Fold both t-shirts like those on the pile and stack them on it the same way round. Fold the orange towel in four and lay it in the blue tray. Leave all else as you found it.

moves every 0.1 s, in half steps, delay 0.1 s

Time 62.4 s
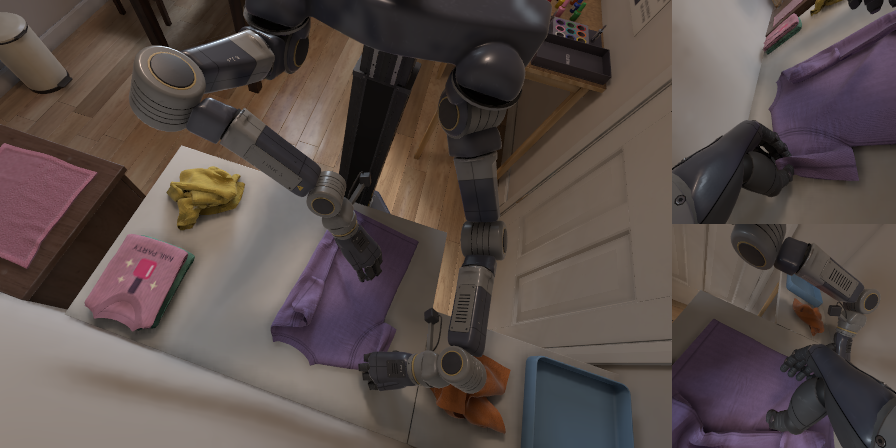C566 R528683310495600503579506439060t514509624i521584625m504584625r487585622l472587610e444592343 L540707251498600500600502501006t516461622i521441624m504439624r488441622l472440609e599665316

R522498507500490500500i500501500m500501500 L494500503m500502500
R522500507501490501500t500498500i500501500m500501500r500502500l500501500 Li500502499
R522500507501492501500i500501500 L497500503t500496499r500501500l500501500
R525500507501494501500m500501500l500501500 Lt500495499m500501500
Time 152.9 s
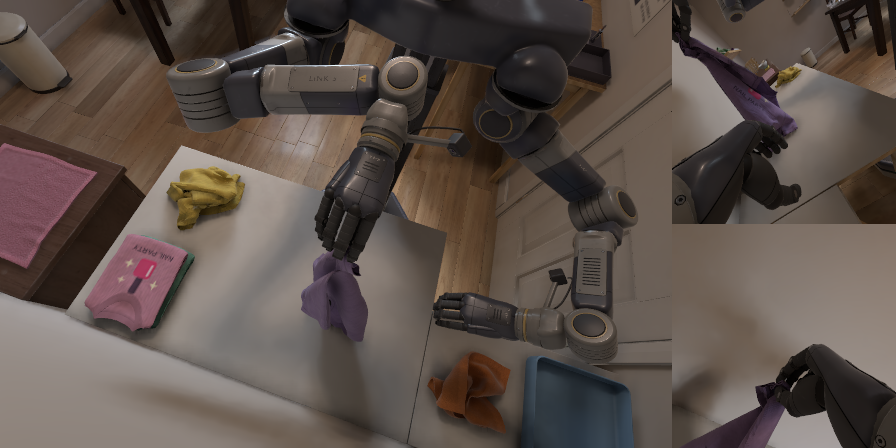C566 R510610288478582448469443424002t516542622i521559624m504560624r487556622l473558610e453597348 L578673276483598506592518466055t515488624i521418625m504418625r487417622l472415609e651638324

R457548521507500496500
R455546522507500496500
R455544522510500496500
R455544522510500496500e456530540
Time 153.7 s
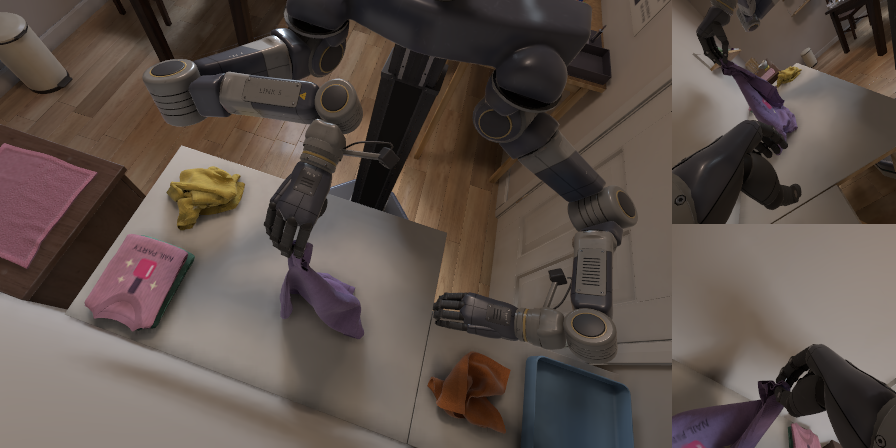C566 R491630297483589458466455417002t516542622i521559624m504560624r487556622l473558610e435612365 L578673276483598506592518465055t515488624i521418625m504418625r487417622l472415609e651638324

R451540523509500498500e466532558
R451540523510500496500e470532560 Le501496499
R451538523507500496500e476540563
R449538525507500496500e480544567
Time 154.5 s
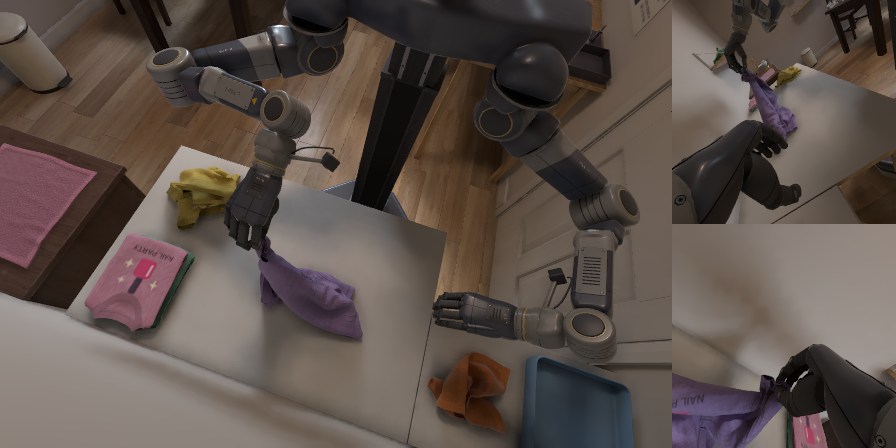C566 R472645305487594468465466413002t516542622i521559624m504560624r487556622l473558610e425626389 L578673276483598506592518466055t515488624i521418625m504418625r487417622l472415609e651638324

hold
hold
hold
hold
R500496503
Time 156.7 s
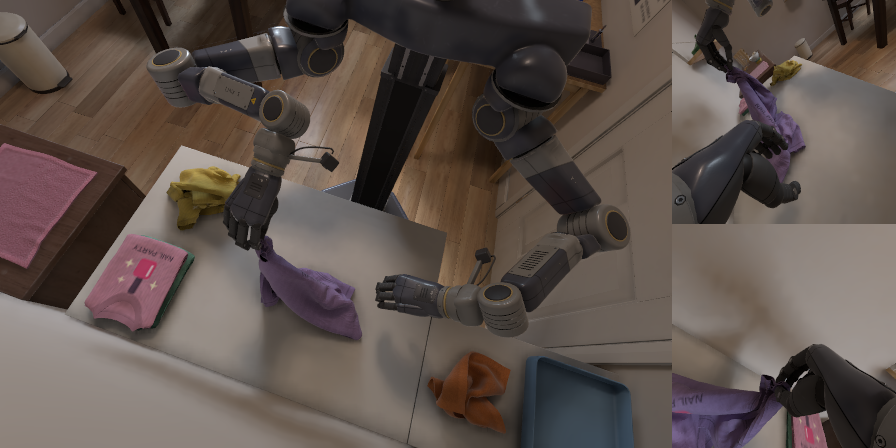C566 R472645305487594468465466413002t516542622i521559624m504560624r487556622l473558610e425626389 L545678287493600503593508463050t515485624i521420625m504420625r487420622l472418610e637638309

L431528528497502494500t500495500i500502500m500501500e449500468
L434532528496500496500t500501500i500501500m500501500r500501500l500501500e449498471
L438538527496500496500e449506476
L441544527e448516482
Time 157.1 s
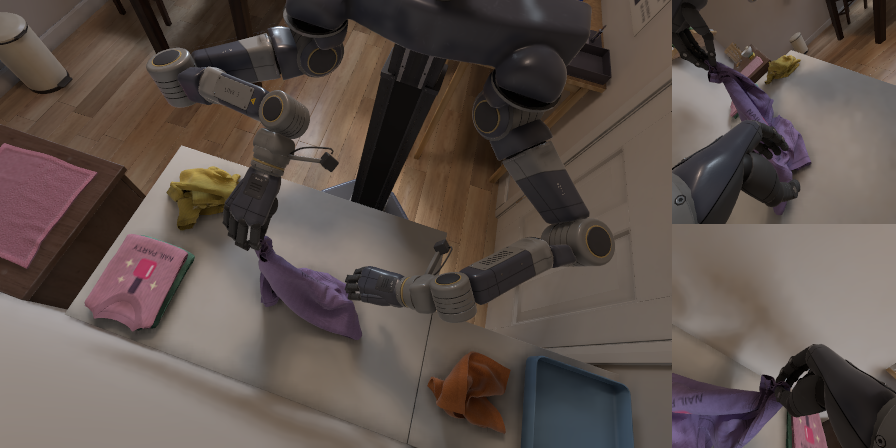C566 R472645305487594468465466413002t516542622i521559624m504560624r487556622l473558610e425626389 L530685292497600501593503462047t515483624i521422625m504421625r487421622l472419609e625638303

L448552523e455522489
L460560518
L475568512
L488570508
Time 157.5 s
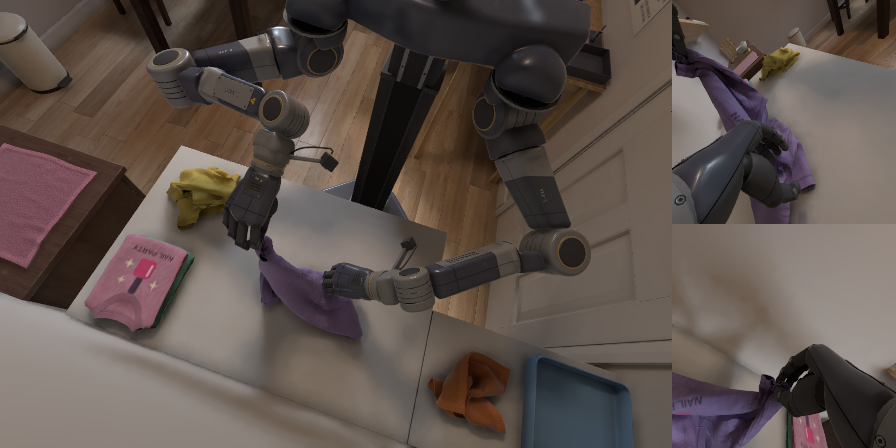C566 R472645305487594468465466413002t516542622i521559624m504560624r487556622l473558610e425626389 L519698297498600501593502462048t515485624i521422625m504421625r487421622l472419609e617644302

L498552504
L500528503
L501510501
Li500499500
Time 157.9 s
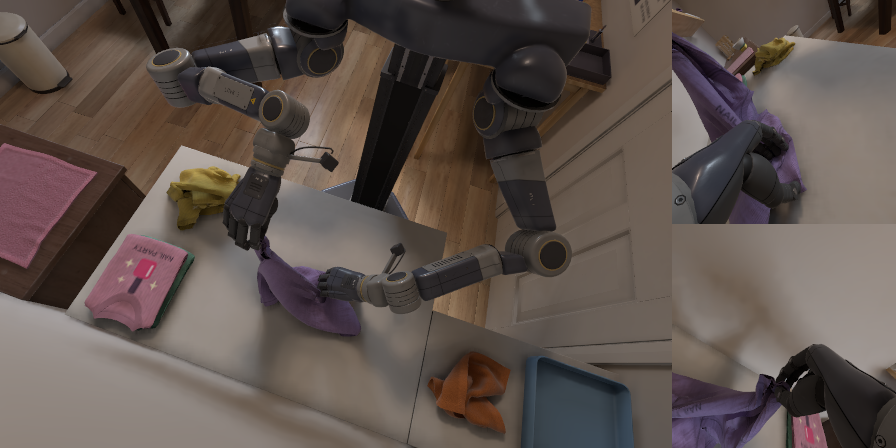C566 R472645305487594468465466413002t516542622i521559624m504560624r487556622l473558610e425626389 L518707297498600501593503462048t515485624i521422625m504422625r487421622l472419609e616648303

hold
Lr501500500
Lt500499500
Ll501501499
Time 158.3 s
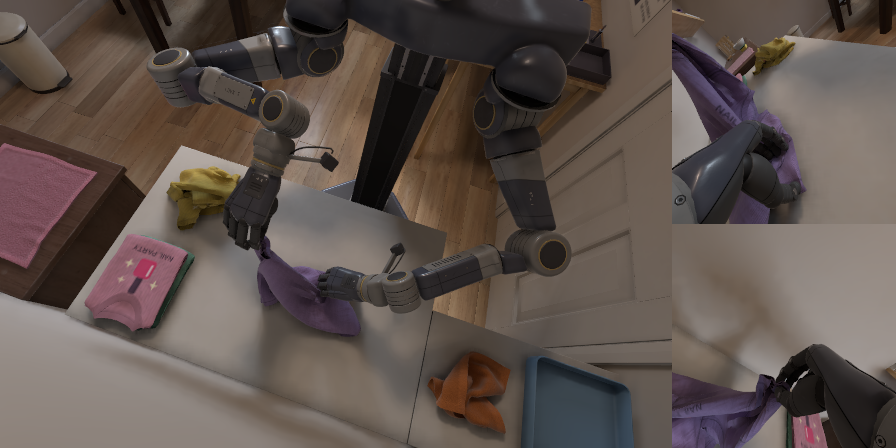C566 R472645305487594468465466413002t516542622i521559624m504560624r487556622l473558610e425626389 L518707297497600500593503462048t515485624i521422625m504422625r488421622l473420609e616648304

Lm500499501
Lt500497500i500501500m500500501r500506500l500506500
Lt500493500i500504500m500501500
Lt501488499i500506500m500503500
Lt501488498i500506499m500503499r499503500l500502500
Lt501490499i500506499m500504500r499504500l500503500
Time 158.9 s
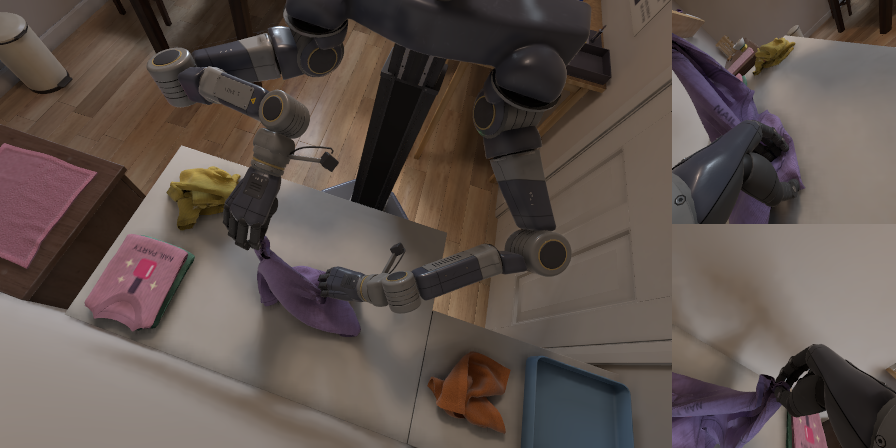C566 R472645305487594468465466413002t516542622i521559624m504560624r487556622l473558610e425626389 L518707297497600501593503462037t515477624i521426625m504424625r488426622l473425609e616648304

Lt500496499m500504500r500505500l500504500
Lt500498500i500504500l500504500
Li500504500m500503500r500504500l500504500
Lt500498500
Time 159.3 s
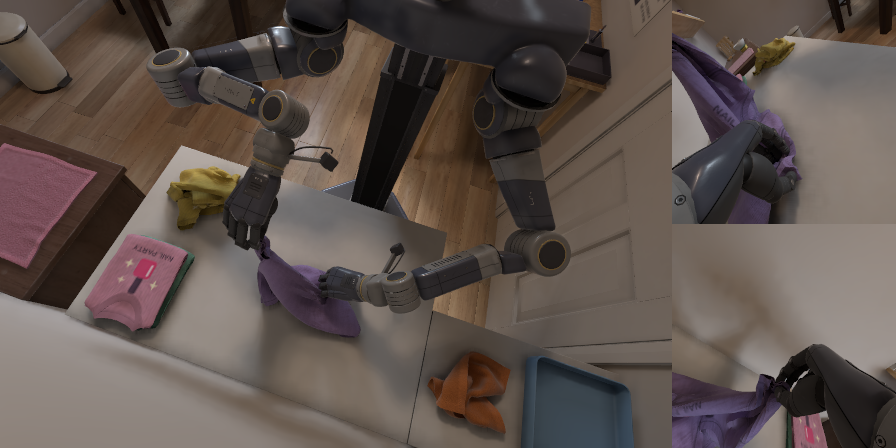C566 R472645305487594468465466413002t516542622i521559624m504560624r487556622l473558610e425626389 L518707297497600501593503462027t516471623i521430625m504428624r488431622l472429609e616649304

Lt500496499i500504499m500503500r500503500l500502500
Lt500495499i500504499l500502500
Lm500503500r500502500
Lt500497500i500503500r500502500l500502500
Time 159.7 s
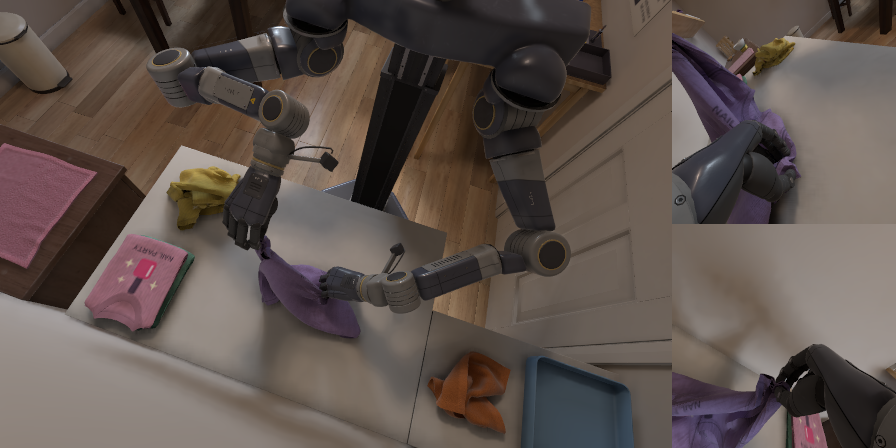C566 R472645305487594468465466413002t516542622i521559624m504560624r487556622l473558610e425626389 L518707297497600501593503462019t516467622i521434624m504432624r487434622l472432609e616649304

Lt500497500i500503500m500502501r500502500l500502500
Li500503500r500502500l500502500
Lt500497500i500504500m500503501r500503500l500503500
Lt500497499m500503500r500503500
Lt500496499i500504499m500503500r500503500l500503500
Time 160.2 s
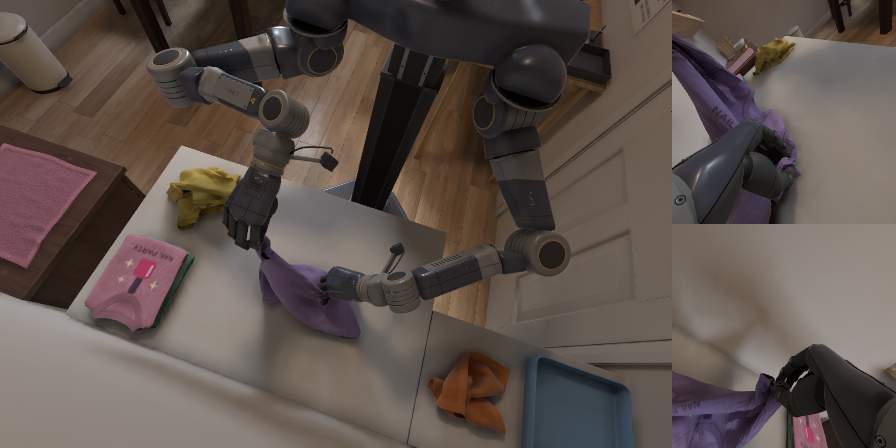C566 R472645305487594468465466413002t516542622i521559624m504560624r487556622l473558610e425626389 L518707297497600501593503462013t516464622i521437624m504435624r487437622l472436609e616649304

Lt500496499i500504499m500503500r500503500
Ll500502500
Lr500502500
Li500502500m500501500l500502500
Lt500497499r500502499
Li500502500
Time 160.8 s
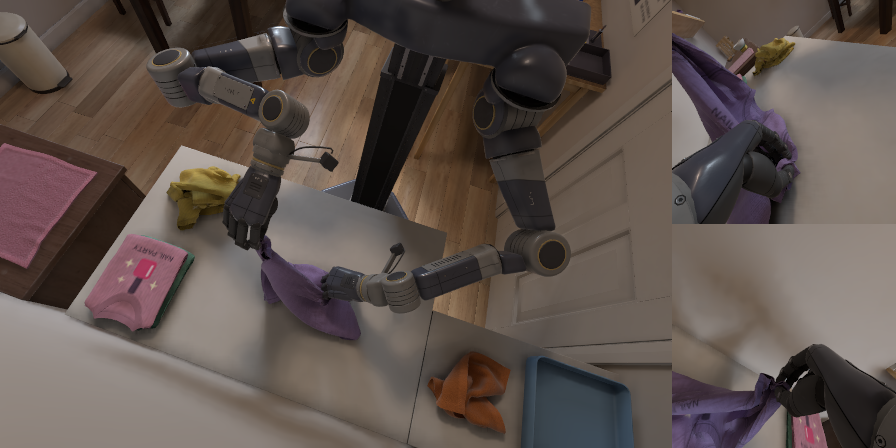C566 R472645305487594468465466413002t516542622i521559624m504560624r487556622l473558610e425626389 L518707297497600501593503462007t516461622i521441624m504438624r487441621l472439609e616649304

hold
Li500502500m500501501r500501500
hold
Lt500497500i500503499m500502500l501501500
Lr500502500l501502500
Lm500502500
Lt500496499i500503499l500502500
Lr500502500
Lm500502500
R501496501 L504500499
R500482508499494501500 L509472498500500500500e507480493
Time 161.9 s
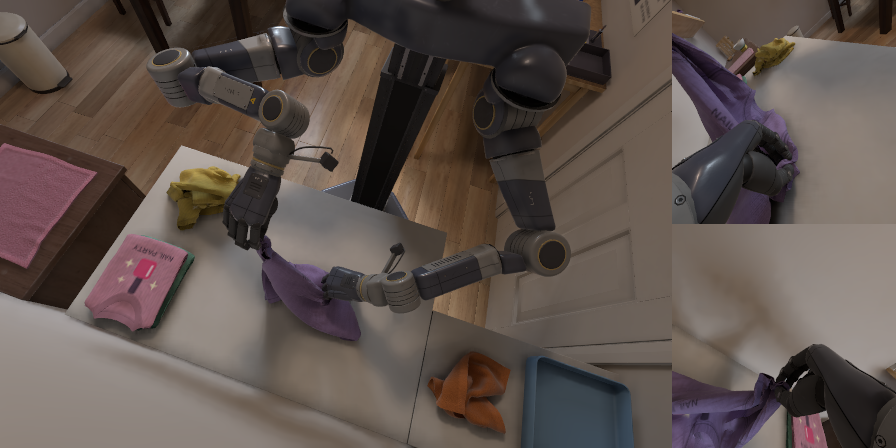C566 R472645305487594468465466413002t516542622i521559624m504560624r487556622l473558610e425626389 L518707297497600501593503462005t516461622i521441624m504440624r487443622l473441609e616648304

R498466513499488501500 L511440498501498501500t500496499i499504500l500501500e516470491
R499460517499484501500 L514422501501496504500e524470494
R499460520497482500500 L517420501503496506500t500495499m500502500r500501500l500501500e524472497
R499460520497484500500 L517420498503498506500i500504499r500502500l500502500e521472497
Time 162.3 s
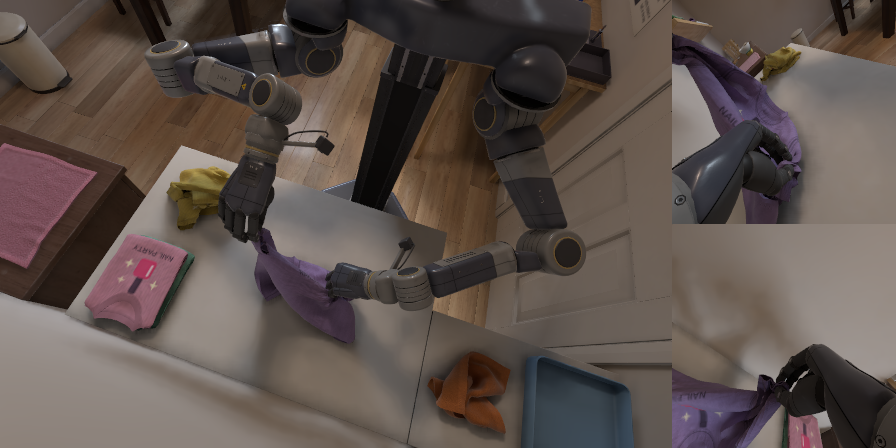C566 R472637308490593466475464410002t516542622i521559624m504560624r487556622l473558610e424624396 L520692297494600502593506464004t515461623i521443625m504440625r487444622l473442609e621642302

R498460518497484500500 L517422498503498506500t501494498m500503499e519472497
R498462518499482501500 L520424498504496507500i500505499m500503499r500502500l500502500e523476501
R498462518499482501500 L521424500504496507500e527482505
R500462521497484500500 L524424500502494509500e529482508
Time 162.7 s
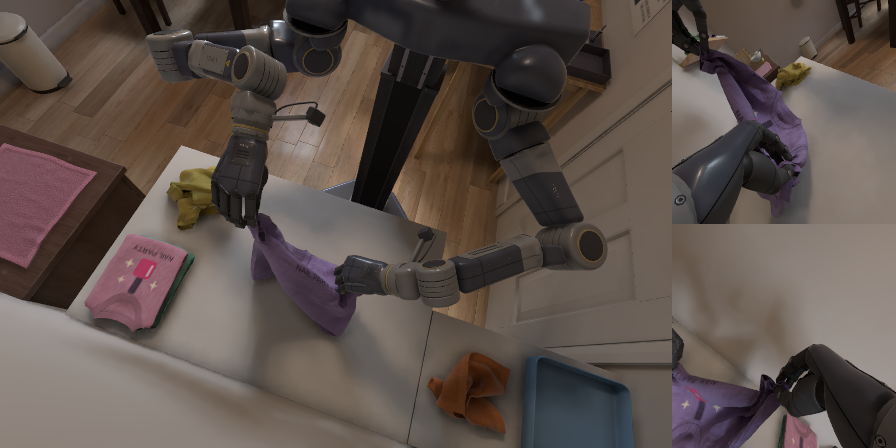C566 R471629312494593463487463408002t516542622i521559624m504560624r487556622l473558610e423622403 L524675296489599503594511467003t516461623i521444625m504441625r487446622l472445609e627637303

R499462523496484498500 L527426500504494510500t500493498m500503499r500501500e531482510
R499464525494482500500t500505498 L531428499504494510500e533484513
R499464525494482500500 L533428497504494510500r500501499e532486514
R500464524494484500500 L534428499504496510500i500505498m501503499r500502499l500501500e530490516
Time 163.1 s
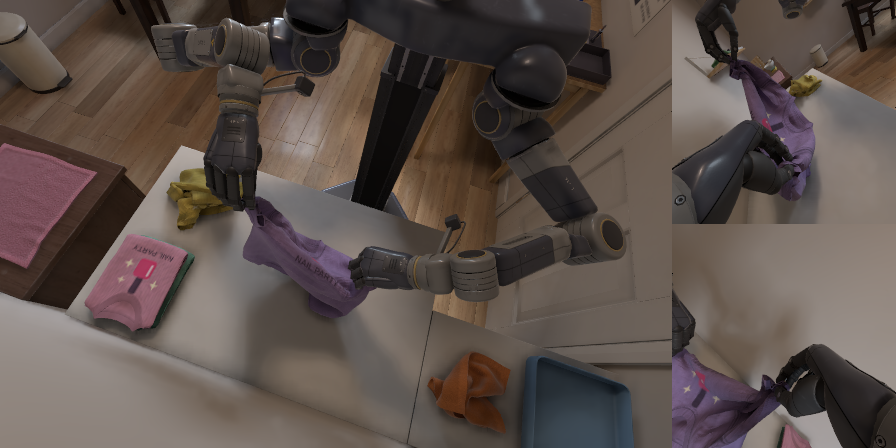C566 R471621316499591459498459409002t516542622i521559624m504560624r487556622l473558610e423624410 L530659296481598505594519472003t515461623i521444625m503442625r487446622l472445609e634633306

R500466524494484500500 L535430500504496510500t501492498e528490515
R502468526494482500500 L537430502504494510500e529486517
R500466527496482498500 L537430502504494510500e529486517
R500466527496484498500 L537432502504494510500m500504499e526488517
